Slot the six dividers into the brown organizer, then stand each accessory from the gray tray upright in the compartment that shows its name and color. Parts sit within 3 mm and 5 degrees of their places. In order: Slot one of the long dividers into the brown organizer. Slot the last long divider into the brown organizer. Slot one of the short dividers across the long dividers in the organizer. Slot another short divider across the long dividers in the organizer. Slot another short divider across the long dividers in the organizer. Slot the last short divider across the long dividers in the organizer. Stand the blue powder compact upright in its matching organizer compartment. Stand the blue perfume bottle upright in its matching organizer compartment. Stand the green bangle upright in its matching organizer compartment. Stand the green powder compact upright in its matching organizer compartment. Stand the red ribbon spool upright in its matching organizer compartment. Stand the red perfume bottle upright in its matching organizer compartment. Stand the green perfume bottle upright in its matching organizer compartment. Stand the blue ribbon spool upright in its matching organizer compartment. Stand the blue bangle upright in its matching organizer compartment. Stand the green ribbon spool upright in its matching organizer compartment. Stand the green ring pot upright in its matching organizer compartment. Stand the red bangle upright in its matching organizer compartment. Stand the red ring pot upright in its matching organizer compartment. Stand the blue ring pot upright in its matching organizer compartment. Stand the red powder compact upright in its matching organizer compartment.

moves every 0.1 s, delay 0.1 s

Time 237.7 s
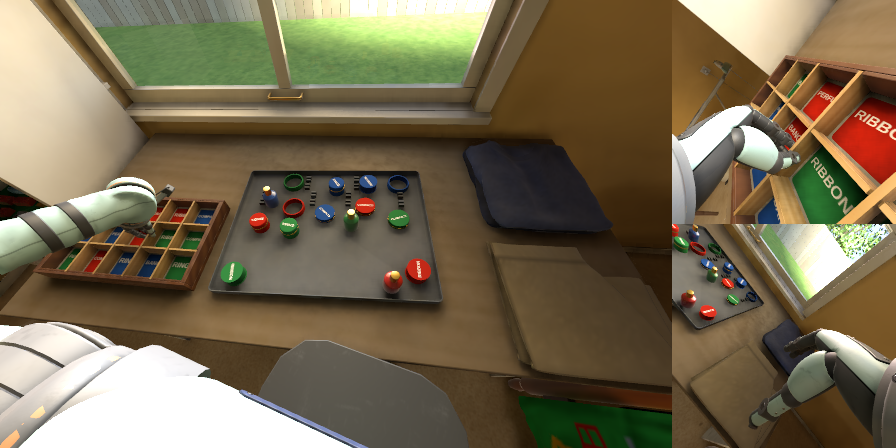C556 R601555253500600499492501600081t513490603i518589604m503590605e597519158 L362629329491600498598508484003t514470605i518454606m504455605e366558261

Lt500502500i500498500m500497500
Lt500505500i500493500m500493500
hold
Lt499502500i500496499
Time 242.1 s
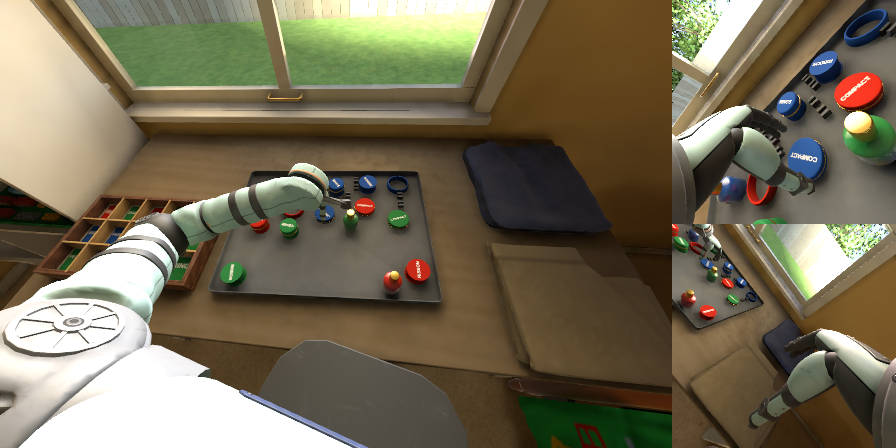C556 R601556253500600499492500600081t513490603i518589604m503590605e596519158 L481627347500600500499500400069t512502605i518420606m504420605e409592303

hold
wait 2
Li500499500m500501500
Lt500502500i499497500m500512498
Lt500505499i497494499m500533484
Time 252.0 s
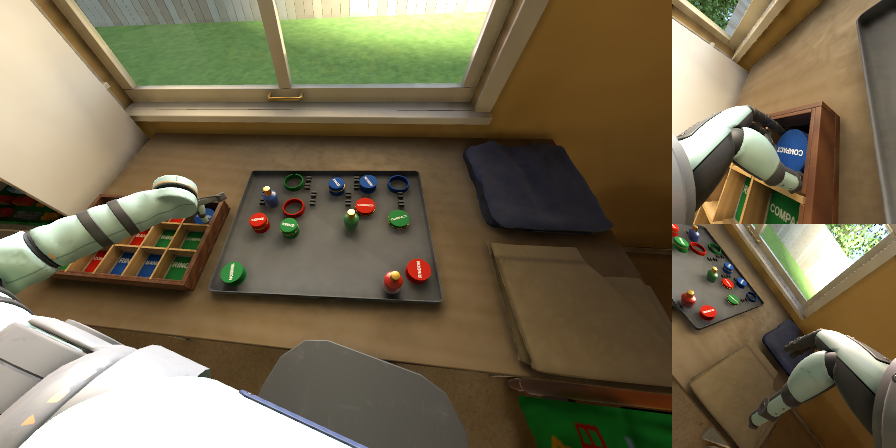C556 R601555253500600499492501600081t513490603i518589604m503590605e597519158 L394630345493600498563503422044t513500605i513422605m505464562e369565268

L513460502t500498500i500502500
L526467507500500499500t501491500i500508500
L538477512t501487501i500511500
L544486514501500498500t500488500i500511500
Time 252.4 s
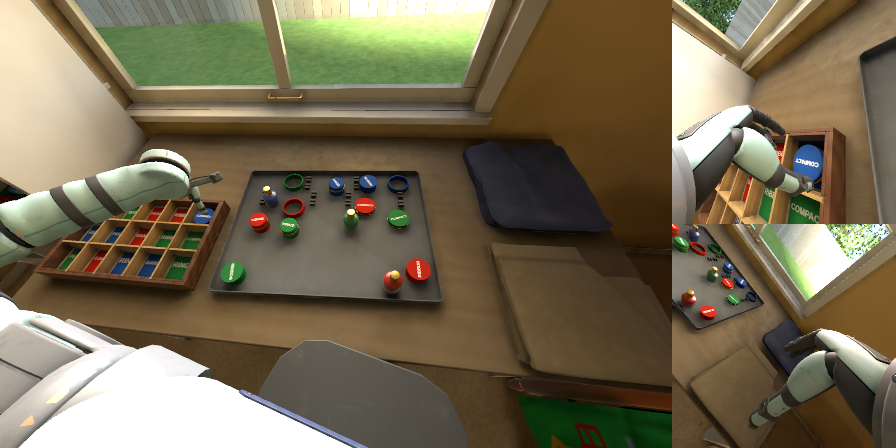C556 R601555253500600500492500600081t513490603i518589604m503590605e597519158 L403616348494600499563503422038t513496604i513427606m505464562e371561277

L546492514501500497500t500490500i500509500
L547496513t500493500i500505500
L547497513501500498500t500501500
L545498512501500497500t500496500i500508499m500500499
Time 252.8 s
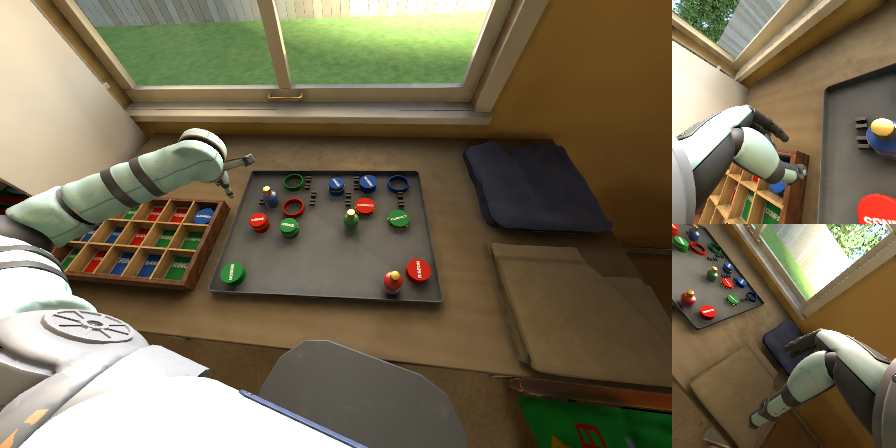C556 R601555253500600499492501600081t513490603i518589604m503590605e597519158 L420613353496600499563502423023t513485605i513437606m505464562e379569287

L541499511t500498500i500501500m500500501
L533501509501500498500t500496499i500504499m499500500
L525502507t500499500i500497500m500500501
L514501503
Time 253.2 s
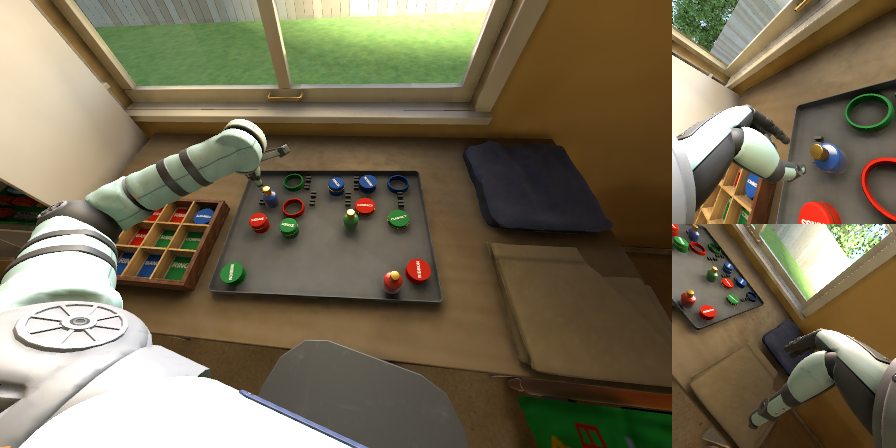C556 R601555253500600499492501600081t513490603i518589604m503590605e596519158 L438613358499600500563501423018t513483604i513440605m505464562e391576299

hold
hold
hold
hold
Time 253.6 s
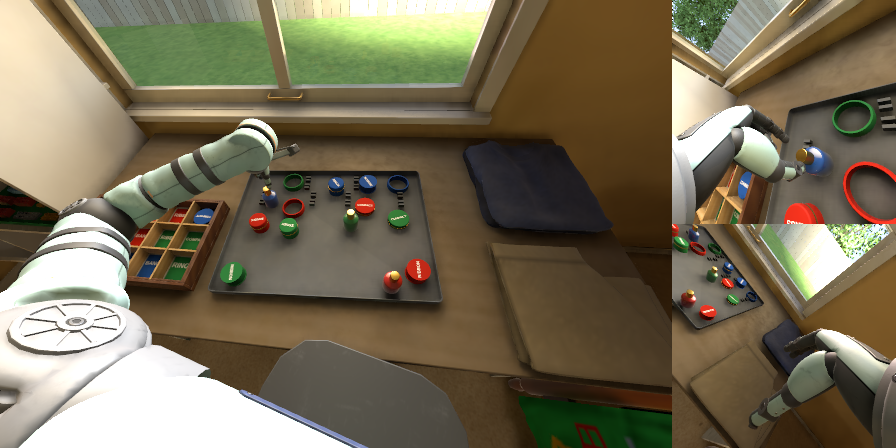C556 R601555253500600500492500600081t513490603i518589604m503590605e597519158 L442614360500600500563501423019t513483605i513438605m505464563e394578301

hold
hold
L499499499
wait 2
L499498500
hold
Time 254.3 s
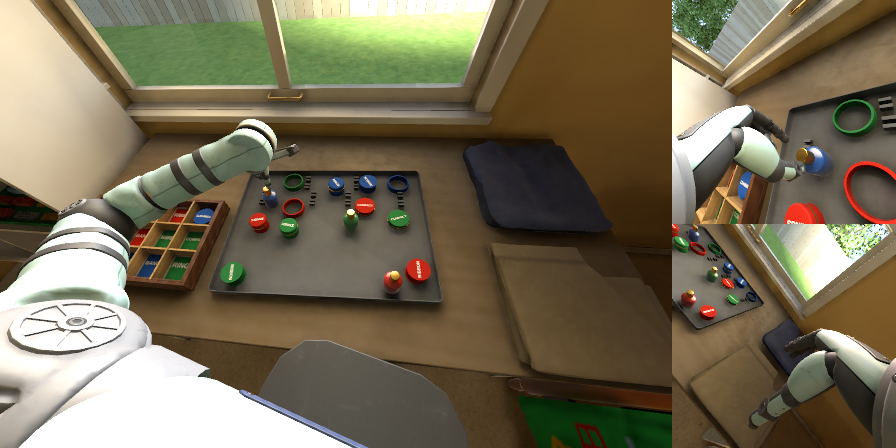C556 R601555253500600499492500600081t513490603i518589604m503590605e597519158 L441614360500600500563501423019t513483605i513438605m505464563e393578301

L498503500
L496511501
L496516501
L497517500
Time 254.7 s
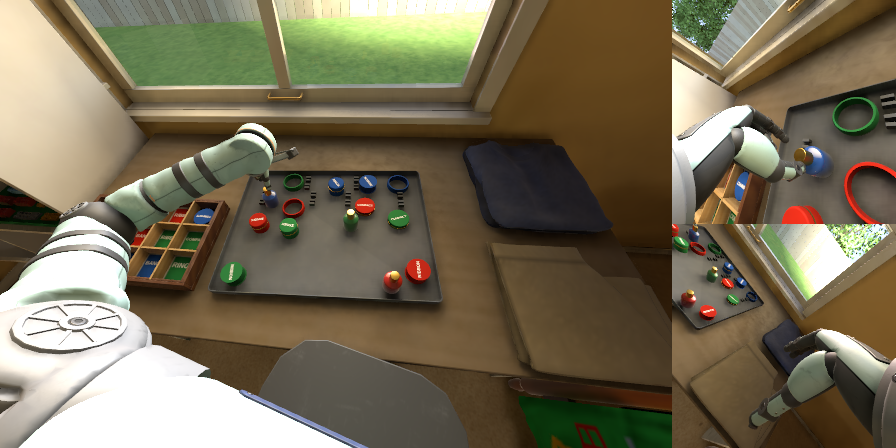C556 R601555253500600499492500600081t513490603i518589604m503590605e596519158 L440618360500600500563500423019t513483605i513438605m505464563e393579300

L499515500
L500511499
L500507499
L500504499
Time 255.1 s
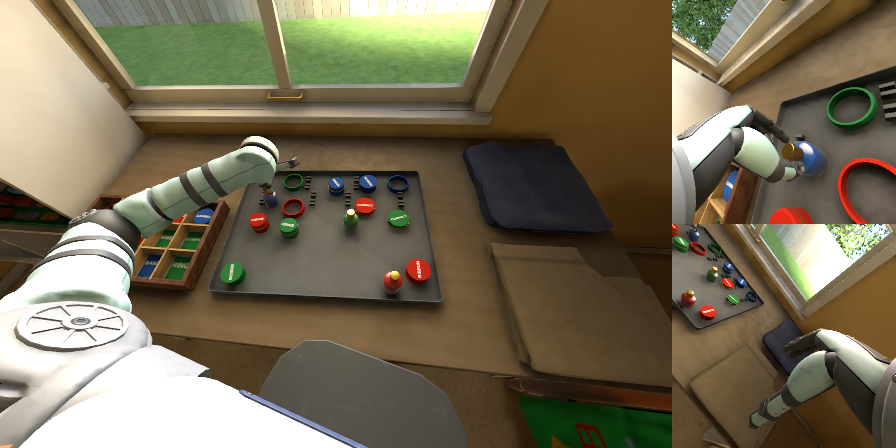C556 R601555253500600499492500600081t513490603i518589604m503590605e597519158 L440624360500600500563500423019t513483605i513438605m505464563e394583298

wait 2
Lt500497500i500502500
Lt500495500i500504500
Lt500495500i500504500
Lt500495500i500504500
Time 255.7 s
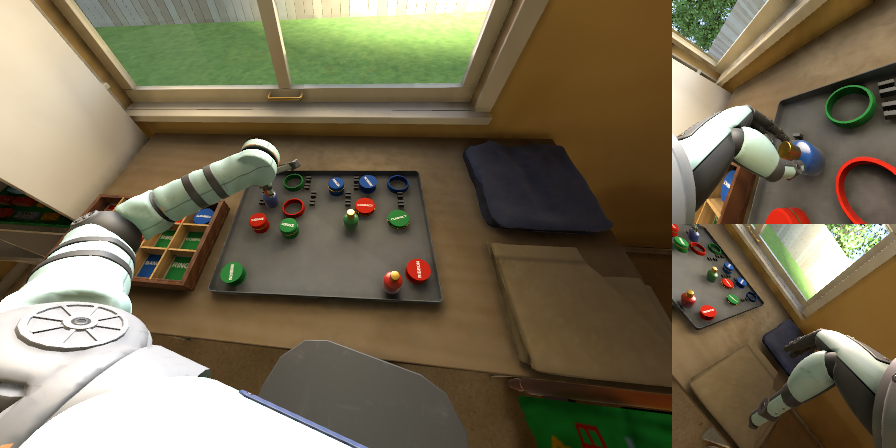C556 R601555253500600499492500600081t513490603i518589604m503590605e597519158 L440625360500600500563501423016t513481605i513440605m505464563e394583298

Lt500495500i500504500
Li500504500
Lt500495500i500504500
Lt499500500i500505500
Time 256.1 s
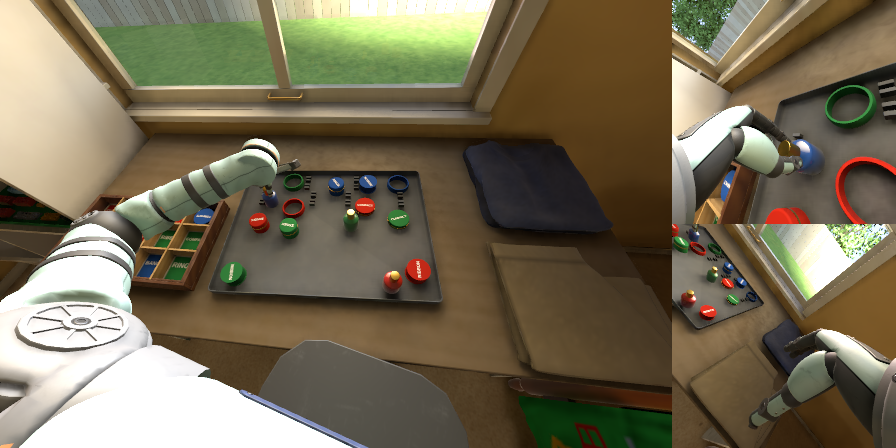C556 R601555253500600499492500600081t513490603i518589604m503590605e597519158 L440625360500600500563501423008t513475605i513445605m505464563e394583298

Lt500496499i500503499m500500499
Lt500491497i501508497m500500498
Lt501486495i502510496m500500497
L499497499t501488496
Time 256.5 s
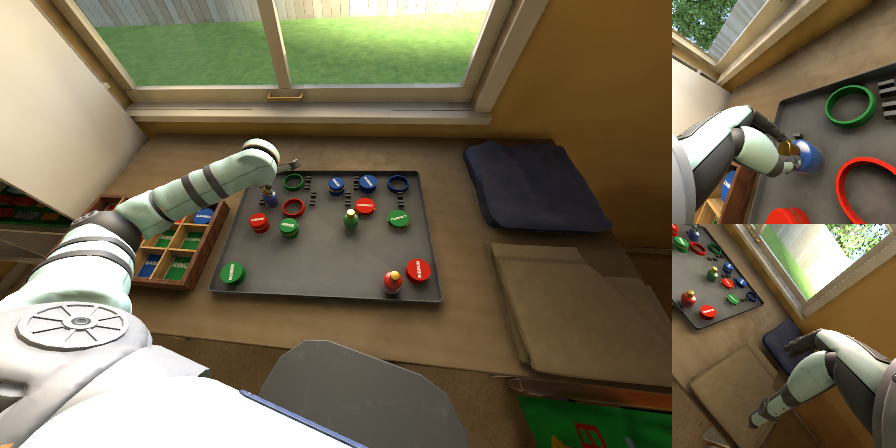C556 R601555253500600499492501600081t513490603i518589604m503590605e597519158 L440625360500600500563501423006t513474604i513446605m506464561e394583298

L499493499t501488497i501511497m500500497
L500481499t501489497i501512497m500500497
L499470500
L490465501500498500500m500500497
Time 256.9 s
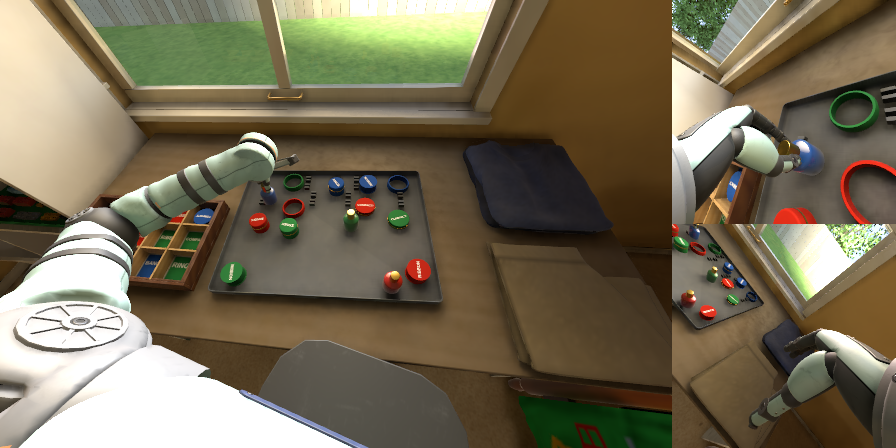C556 R601555253500600499492501600081t513490603i518589604m503590605e597519158 L440620360500600501563501423006t513473604i513446605m506463558e393581299

L479465503500494500500
L464475504499490500500
L452486505499487500500m500500498e482485487
L447493503500486500500e482489484
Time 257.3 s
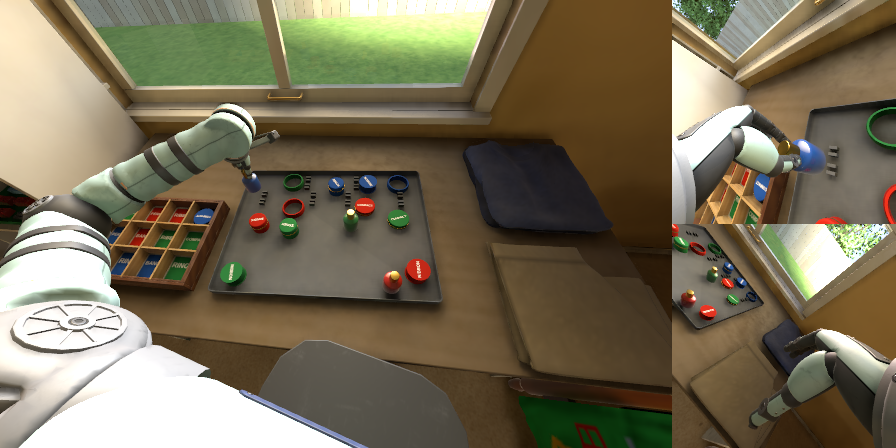C556 R601555253500600500492500600081t513490603i518589604m503590605e596519158 L428608362500600500572500430006t513473604i513446605m506463555e388572298

L446496501501485500500
L446497498500485501500m500499499
L447498496500485501500
L447498493500486501500
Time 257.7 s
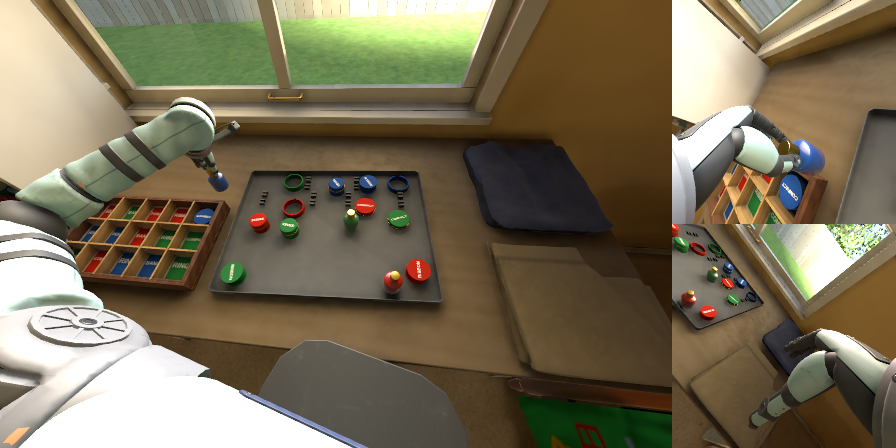C556 R601555253500600500492500600081t513490603i518589604m503590605e597519158 L405607362500600500585500448006t513473604i513446605m506463554e381566291

L447498490500486501500
L448498487500487500500e487485481
L449498485500488500500e488486480
L449498483500489501500
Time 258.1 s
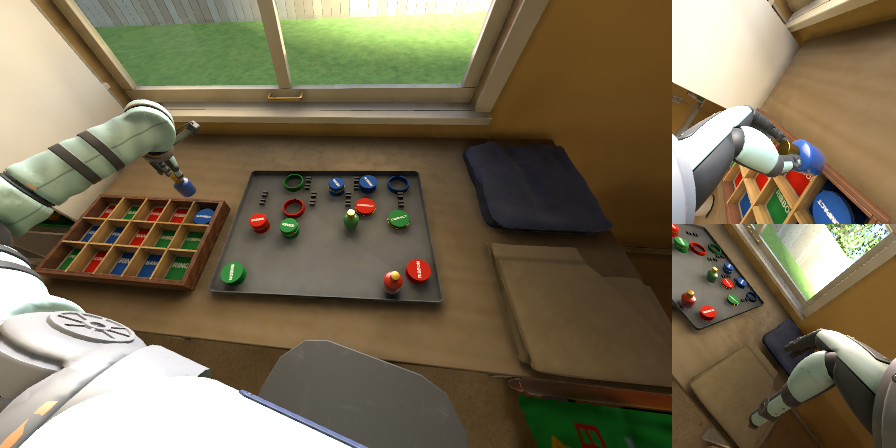C556 R601555253500600500492500600081t513490603i518589604m503590605e597519158 L379608357501600500595499468006t513473604i513446605m506462553e373557280

L450498481500490501500
Re500500501 L451498478500491501500e491485479
Re500500502 L453498476500492501500e491493477
Re500500501 L454499474500493501500e491502475
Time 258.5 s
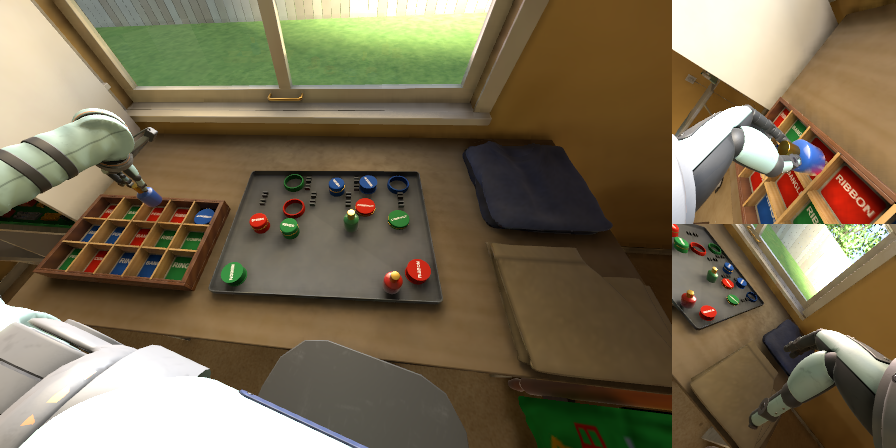C556 R601555253500600499492501600081t513490603i518589604m503590605e597519158 L357607348500600500598500482006t513473604i513446605m506462553e369551270

L455500472500494501500
L458502471500496501500
L463503472500497501500
L471507476500497501500
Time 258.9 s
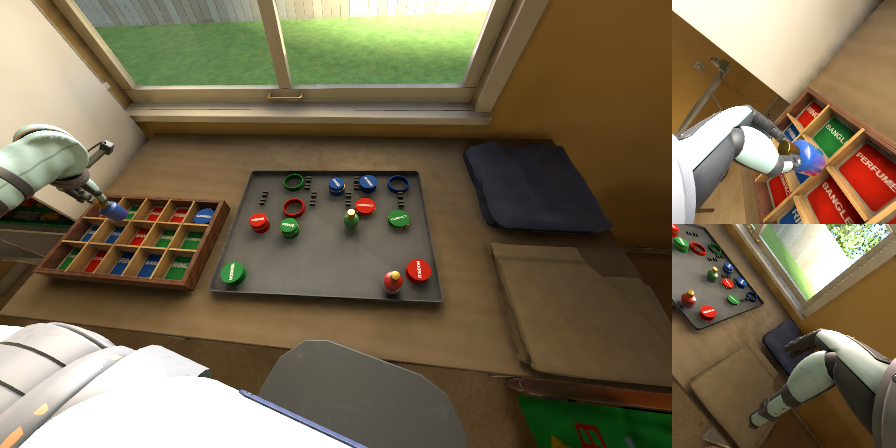C556 R601555253500600499492500600081t513490603i518589604m503590605e597519158 L339609337500600500599500488006t513473604i513446605m506462553e365556259

L480509482
L490505490
hold
hold
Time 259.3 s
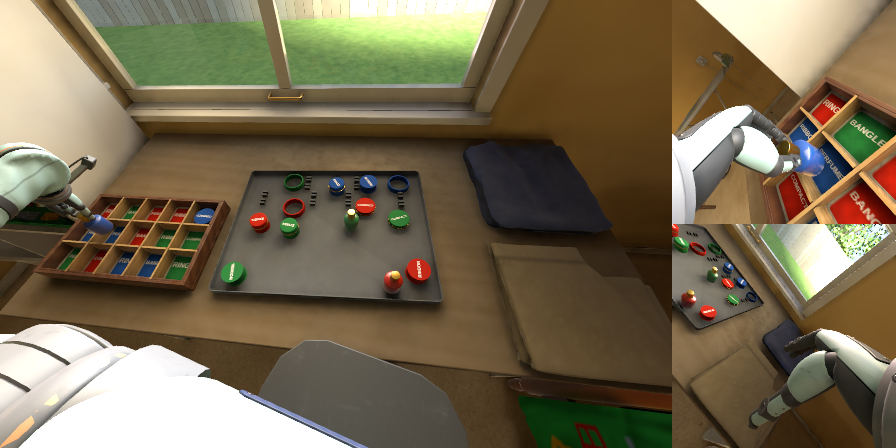C556 R601555253500600499492501600081t513490603i518589604m503590605e597519158 L333612332500600500599500490006t513473604i513446605m506462553e365558255

hold
hold
hold
L502497499
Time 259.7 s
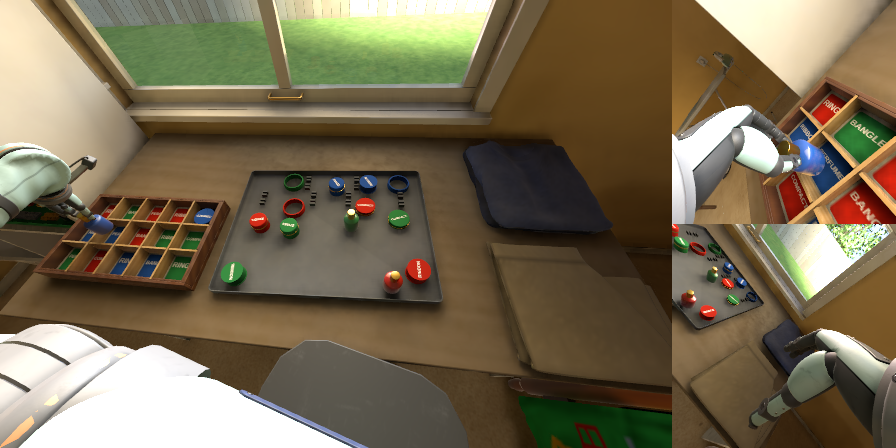C556 R601555253500600499492501600081t513490603i518589604m503590605e597519158 L333612332499600500599501490006t513473604i513446605m506462553e365558255

hold
hold
hold
L501502499
L501507499
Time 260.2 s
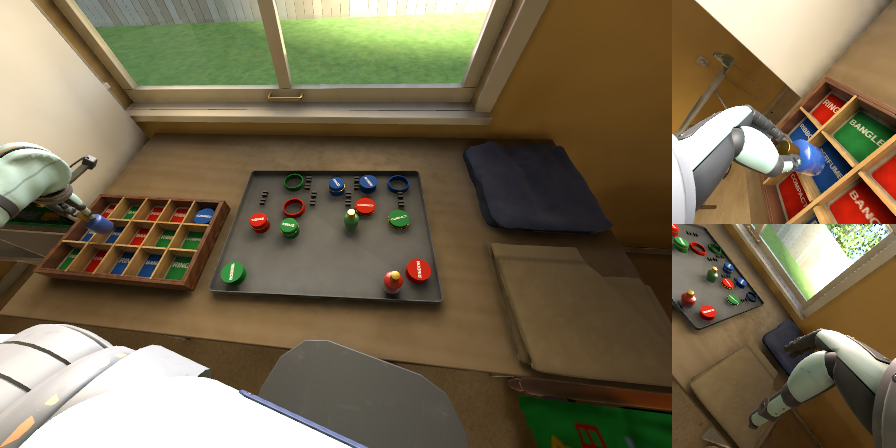C556 R601555253500600499492501600081t513490603i518589604m503590605e597519158 L333612332499600500599501490006t513473604i513446605m506462553e365558255

L501511499
L500513498
L500513498
L501513499
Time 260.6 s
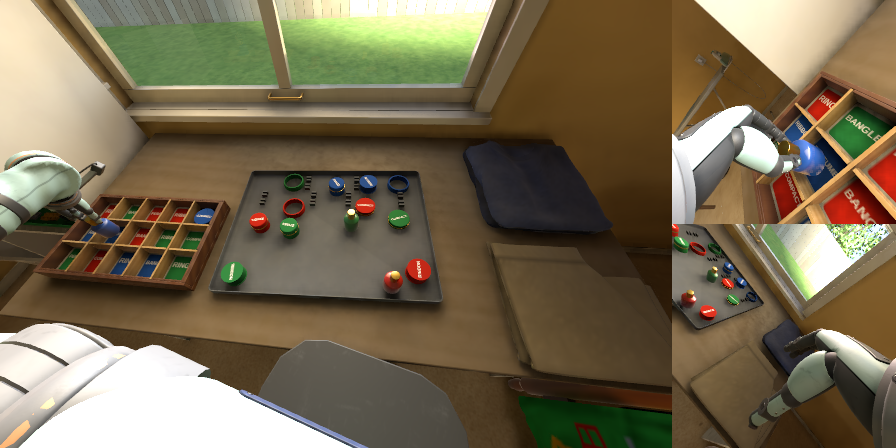C556 R601555253500600499492501600081t513490603i518589604m503590605e597519158 L333618332499600500599501490006t513473604i513446605m506462553e365561256

L501510499
L500506499
L500502499
L501500499t501492497i502509497m500500499
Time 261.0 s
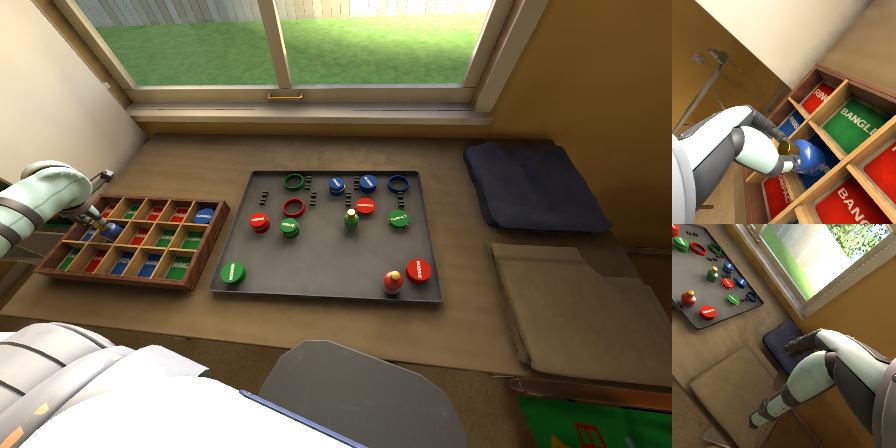C556 R601555253500600499492501600081t513490603i518589604m503590605e597519158 L334623332499600500599501490006t513473604i513446605m506462553e366563256

Lt500497499i500503499m500500499
Lt500501500i500499500m500500501
Lt500501500i500498500m500500501
Lt500502500i500498500
Lt500502500i500498500
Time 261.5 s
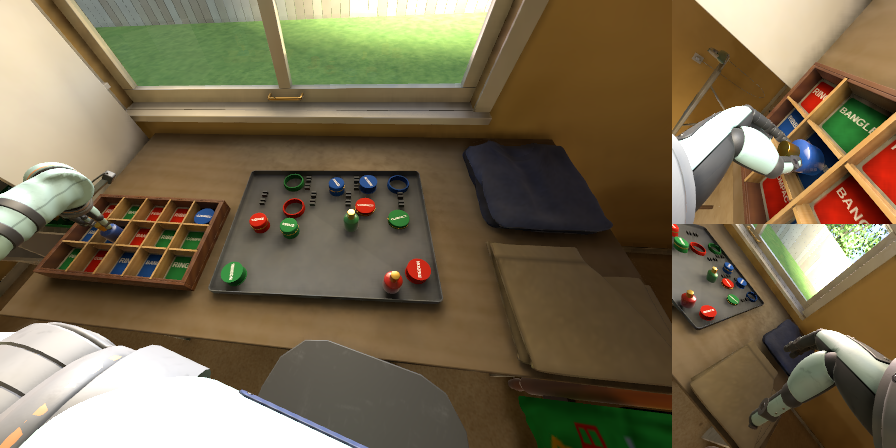C556 R601555253500600499492501600081t513490603i518589604m503590605e597519158 L334623332499600500599501490009t513475604i513444605m506462554e365563256

Lt500506500i500495500m500500501
L500498499i500496500m500501504
Lm500500505
Lt500502500m500500505
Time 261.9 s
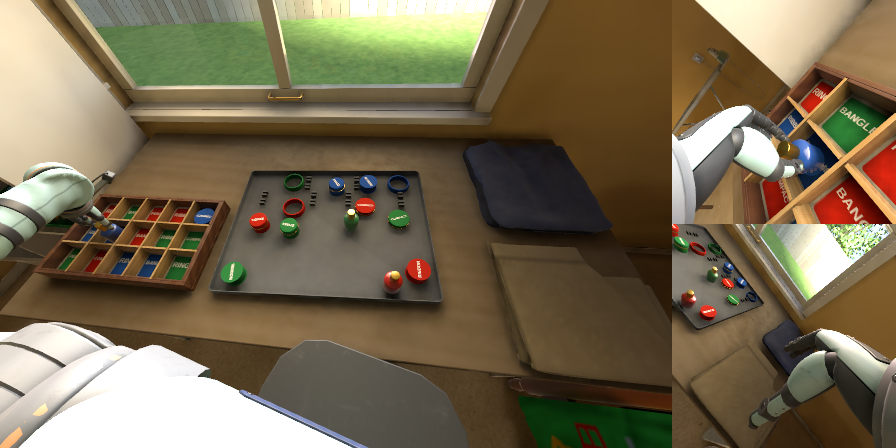C556 R601555253500600499492501600081t513490603i518589604m503590605e597519158 L334623332499600500599501490016t513481604i513440605m506463556e366563256

Lm499500505
hold
hold
L501485499m500500501
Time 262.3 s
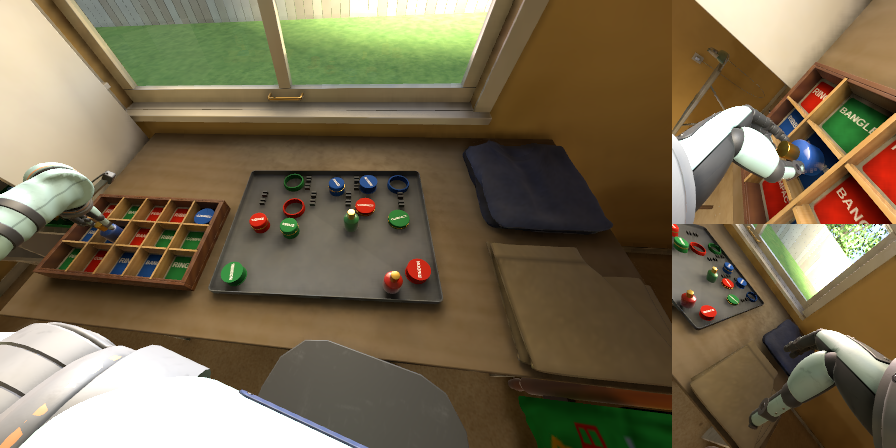C556 R601555253500600499492501600081t513490603i518589604m503590605e597519158 L334623332499600500599501490018t512482604i513439605m505463561e365563256

L503472500t500503500i500497500
L516471505500504500500t500509500i500492500
L532477510500507500500t500514500i500487500
L542484515500510500500t500517500i500484500
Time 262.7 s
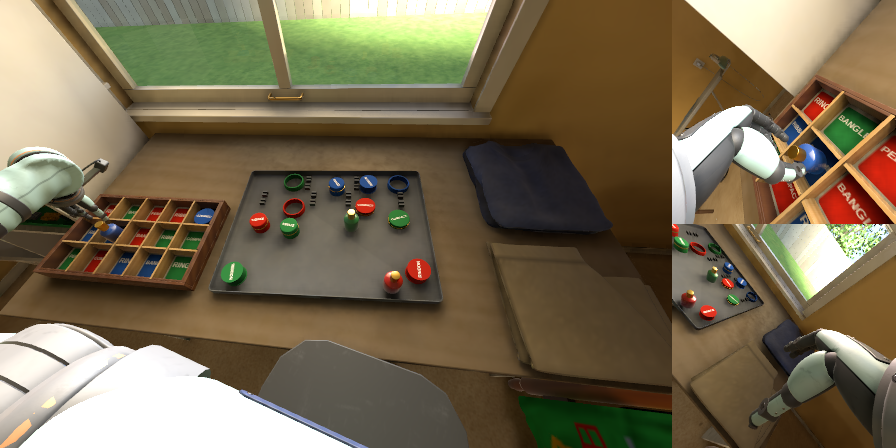C556 R601555253500600499492501600081t513490603i518589604m503590605e597519158 L339613334499600501599501486025t512487604i513434605m505463562e365559256

L547491517500512500500t500516500i500485500
L549495518500513500500
L549497518500513499500
L548498518500513499500
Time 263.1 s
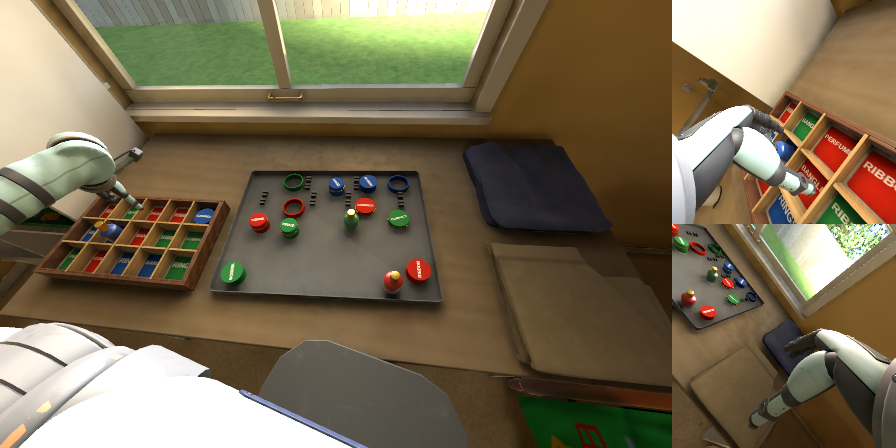C556 R601555253500600499492501600081t513490603i518589604m503590605e597519158 L361610343499600500594501466052t512505605i513417605m505463562e366554262

L549498518500513499500
L549498518500512499500
L549498518500512499500
L549498518500512499500
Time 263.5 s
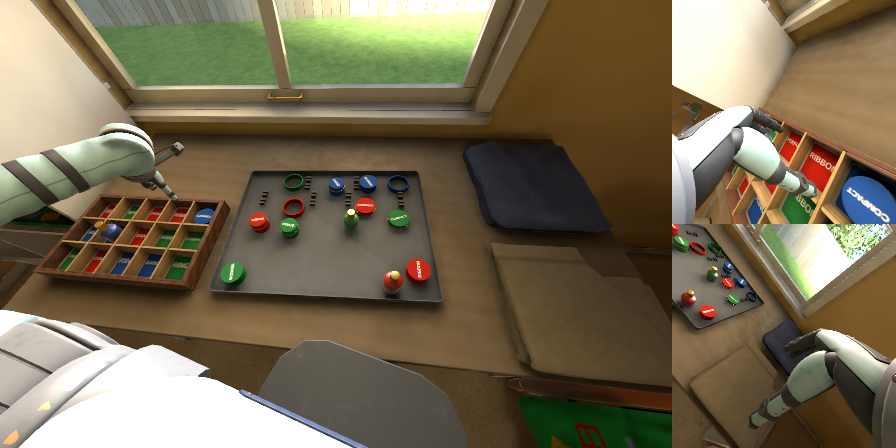C556 R601555253500600499492501600081t513490603i518589604m503590605e597519158 L382610351499600500586501449053t512505605i513417605m505463562e370550274

L548498518500511499500
L549498518500510499500
L550498519500510499500
L550499519500510499500
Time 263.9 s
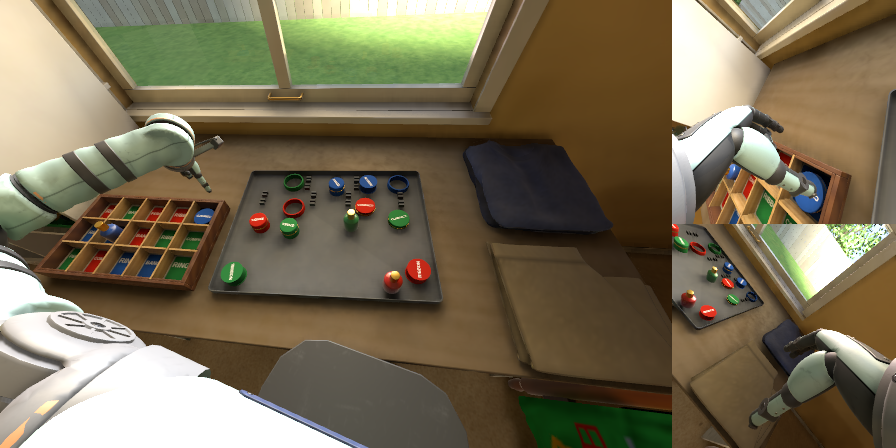C556 R601555253500600499492501600081t513490603i518589604m503590605e597519158 L404610359499600500577500436052t512505605i513417605m505463562e376561285

L549499518501509499500
L548498517501507499500
L548498517500506500500
L548501518500506500500
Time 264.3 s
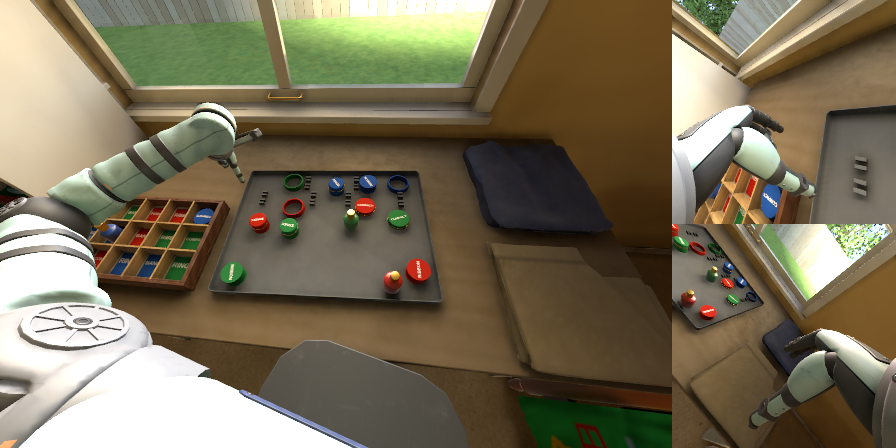C556 R601555253500600499492501600081t513490603i518589604m503590605e596519158 L425610368499600499569500428052t512505605i513417605m505463562e388571298

L548503518501505499500
L547506517501504499500
L545511516500503499500
L539519514501502500500
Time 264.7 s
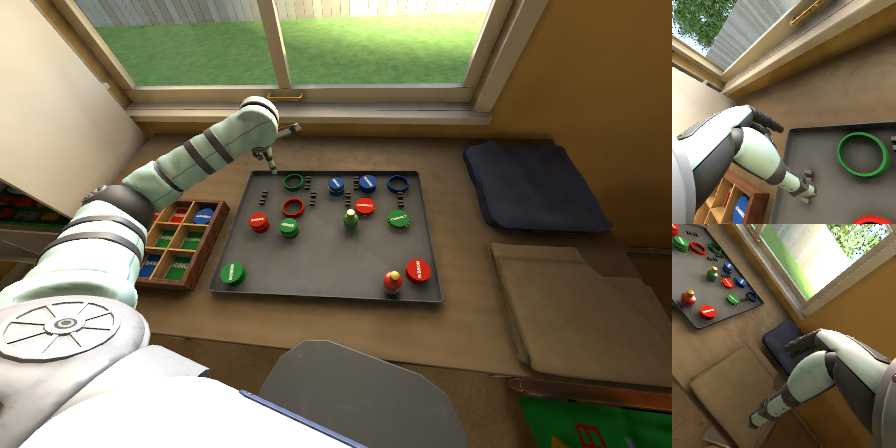C556 R601555253500600499492501600081t513490603i518589604m503590605e596519158 L446614376500600499565499424052t512505605i513417605m505463562e405578309

L530525510501502500500
L517527505
L506525502
L501515500
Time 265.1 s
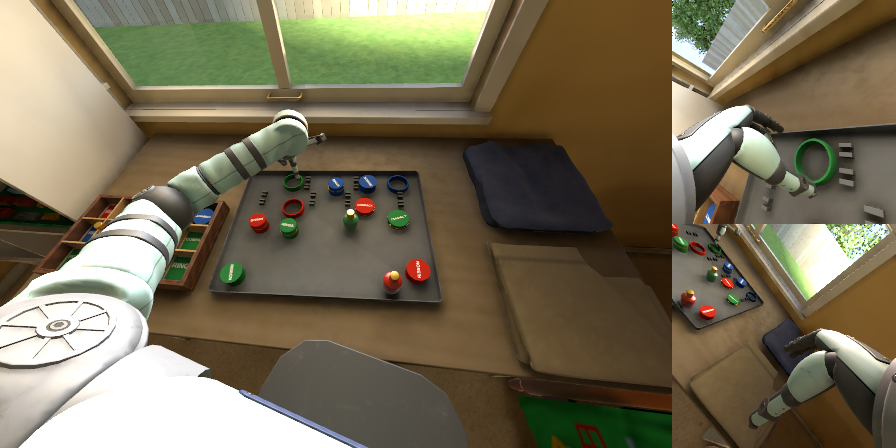C556 R601555253500600499492500600081t513490603i518589604m503590605e596519157 L455624379499600499563500423052t512505605i513417605m505463562e413583311

L499504499
hold
hold
L499498499
hold
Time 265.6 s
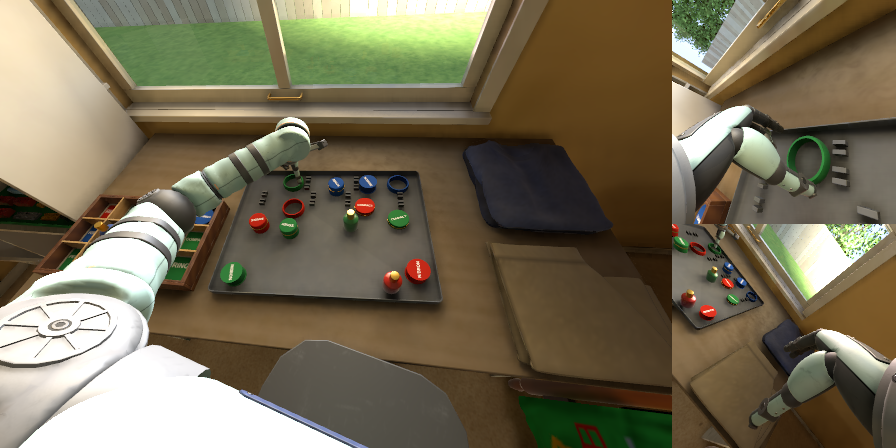C556 R601555253500600499492500600081t513490603i518589604m503590605e596519158 L455627379500600500563500423052t512505605i513417605m505463562e414584311

L498499499
hold
L498498499
hold
hold
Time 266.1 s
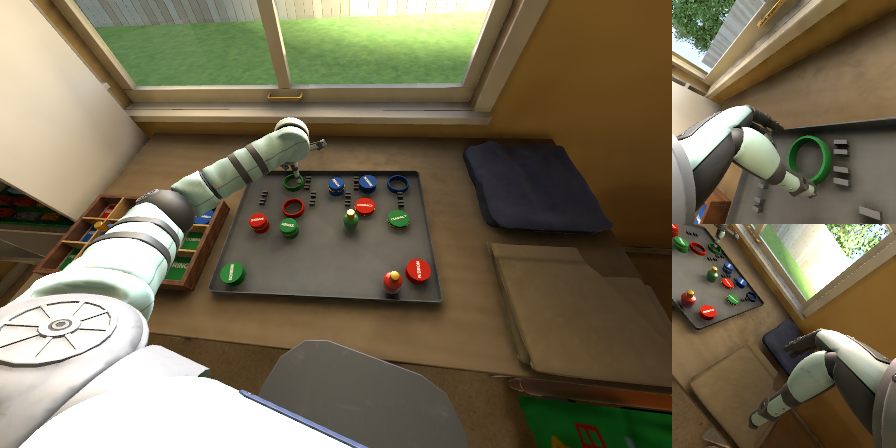C556 R601555253500600499492500600081t513490603i518589604m503590605e596519158 L454627379500600500563500423052t512505605i513417605m505463562e414584310

hold
L499506500
L498513500
L498515499
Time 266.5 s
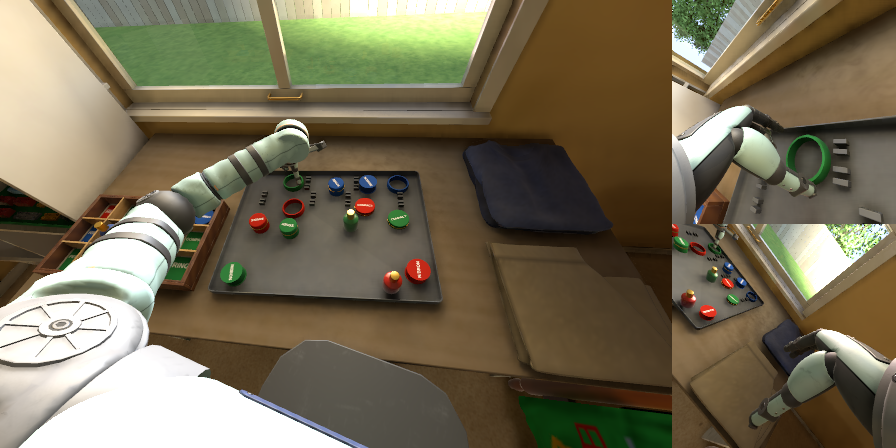C556 R601555253500600500492500600081t513490603i518589604m503590605e596519158 L454629380500600500563500423052t512505605i513417605m505463562e414585310

L499514499
L500512499
L500509499
L500505499
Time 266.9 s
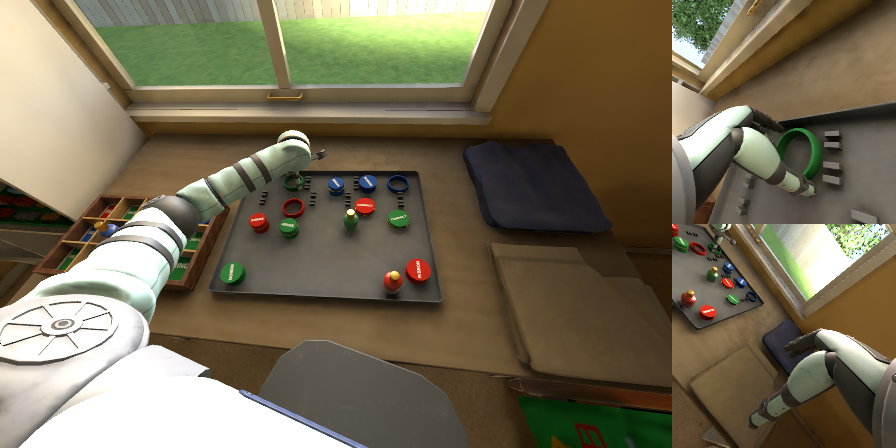C556 R601555253500600499492500600081t513490603i518589604m503590605e596519158 L454635379500600500563500423052t512505605i513417605m505463562e414587309

hold
L499499499
Lt500497500i500503500
Lt500495500i500505500
Li500505500
Lt500496500i500504500
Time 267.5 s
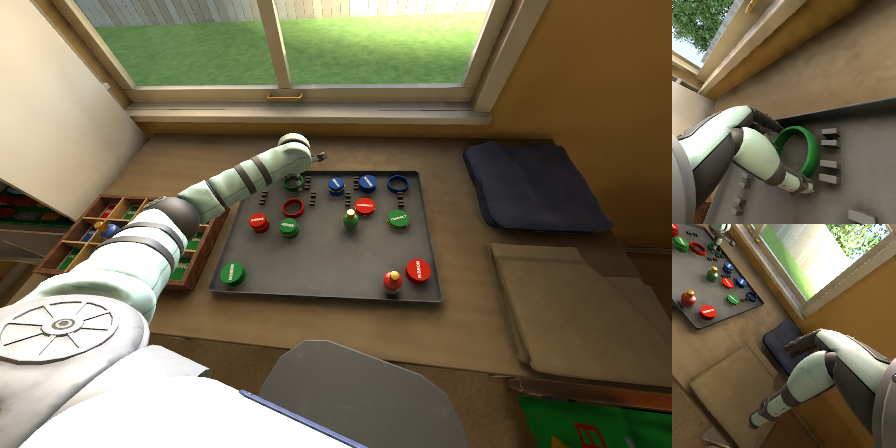C556 R601555253500600499492500600081t513490603i518589604m503590605e596519158 L454636379500600500563500423046t513501605i513422605m505463562e415588309

Lt500496500i500504500
Lt500496500i500504500
Lt500501500i499500500
Lt500496500i500504500
Lt501491501i501508501m500500498
Lt500488500i501511500m500500497
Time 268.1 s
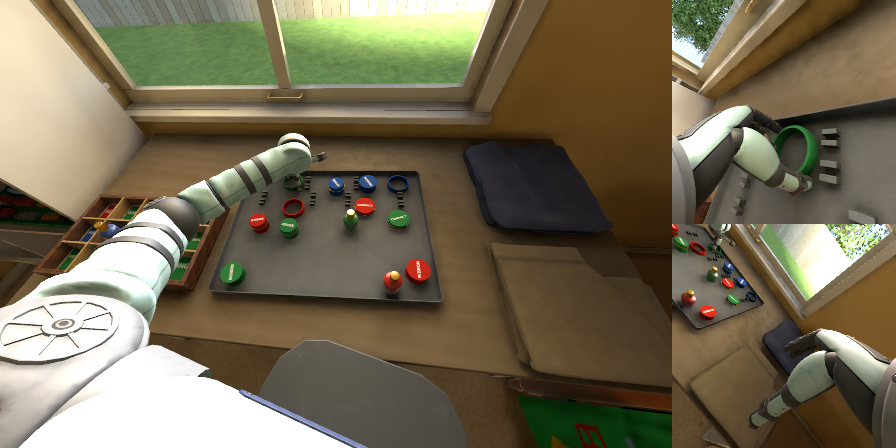C556 R601555253500600499492500600081t513490603i518589604m503590605e596519158 L454636379500600500563500423043t512499604i512424605m505463562e415588309

hold
L500497499t500489500i500511500m500500497
L500493499
L499481500m500500497
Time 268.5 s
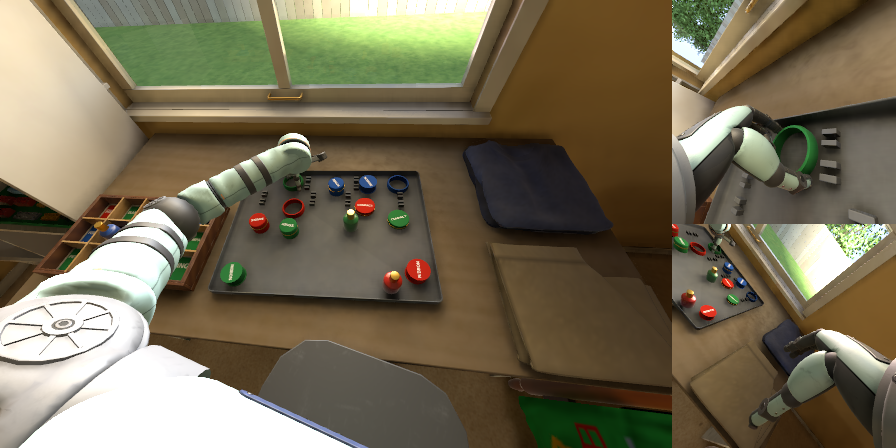C556 R601555253500600499492500600081t513490603i518589604m503590605e596519158 L454636379500600500563500423041t512497605i513425605m505463558e414588309

L498469500i501511500
L496459500
L490454501m500500498
L475459503
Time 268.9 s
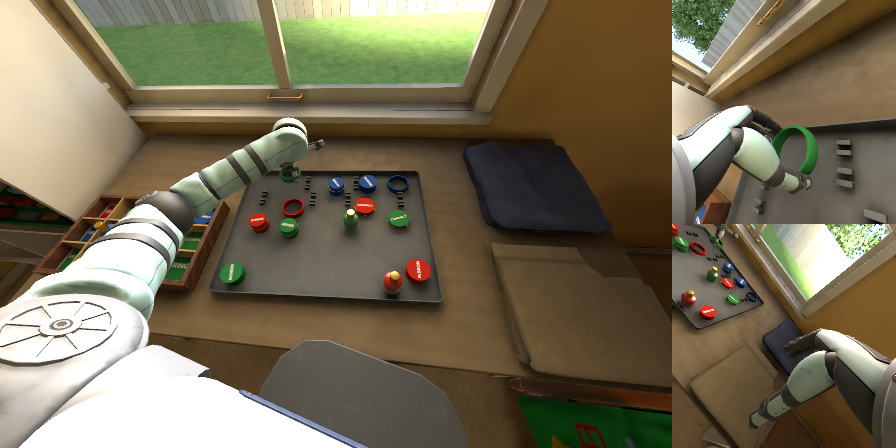C556 R601555253500600499492501600081t513490603i518589604m503590605e596519158 L453622380500600500563500423041t512498605i513425605m505463556e412582311

L460469506
L451480506t501489500m500499498
L447488504
L445493502
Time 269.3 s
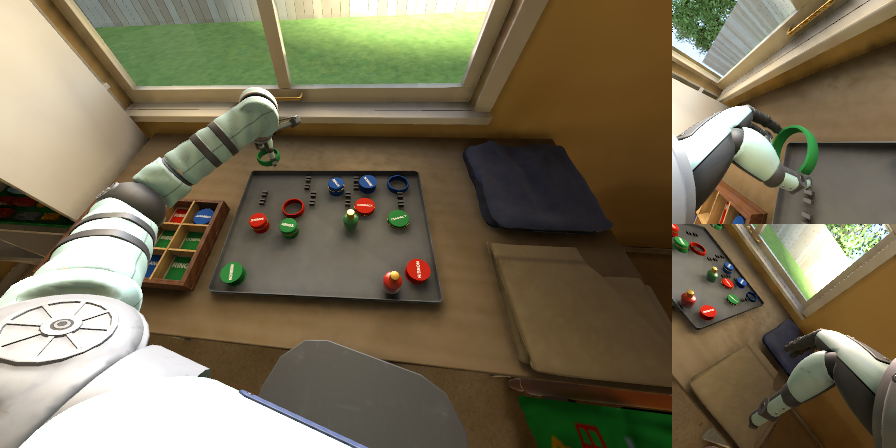C556 R601555253500600500492500600081t513490603i518589604m503590605e596519158 L438611382500600500563500423041t512497605i513425605m505463554e403577308

L445496500
L446497498
L446498495e474484480
L446498493
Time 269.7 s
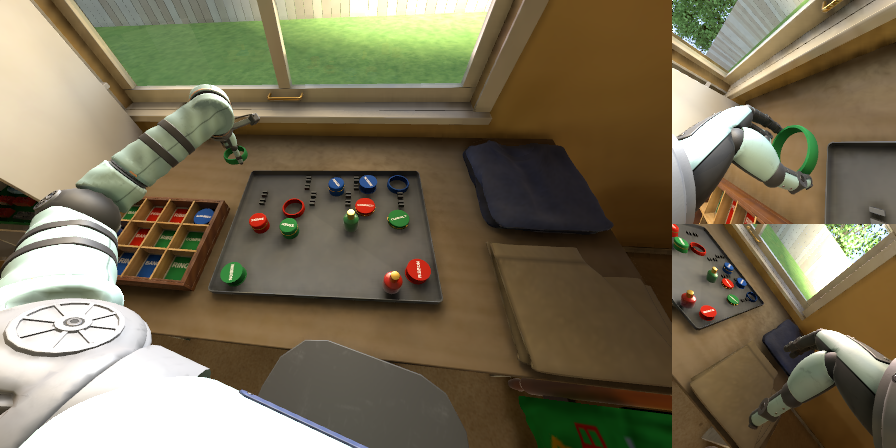C556 R601555253500600500492500600081t513490603i518589604m503590605e596519158 L414609382500600500563500423041t513497604i513425605m505462553e390571300

L446498491
L447499488
L448498486
L448498484
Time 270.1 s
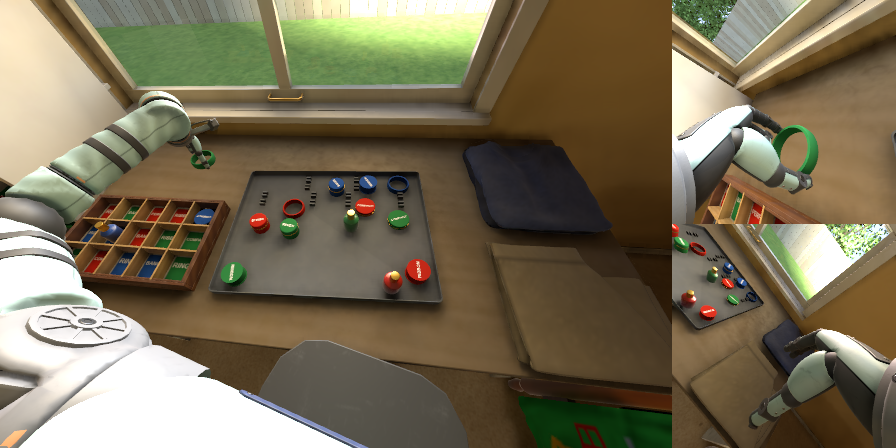C556 R601555253500600500492500600081t513490603i518589604m503590605e597519158 L391610379500600500563500423041t513497604i513425605m505462553e379564290

L449498482
L450498479
L450498477
L451499475
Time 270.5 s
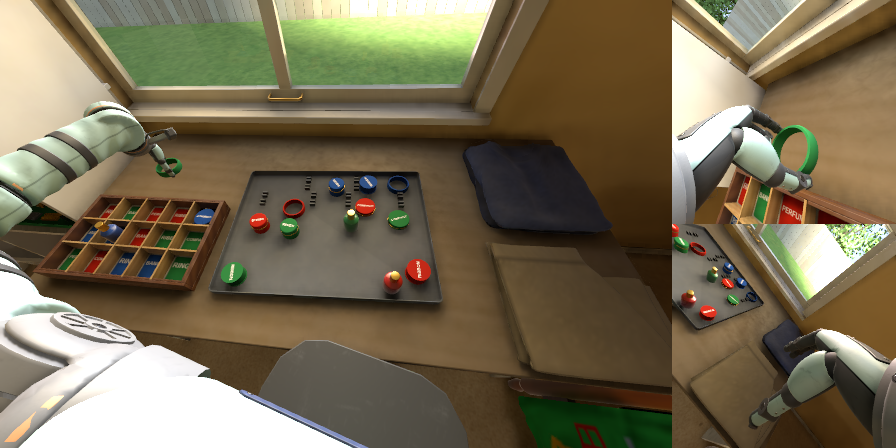C556 R601555253500600499492500600081t513490603i518589604m503590605e597519158 L368610371500600500563500422041t513497604i513425605m505462553e372555279

L453500474
L454501472e493490479
L456504470e492502478
L463513473e493511481
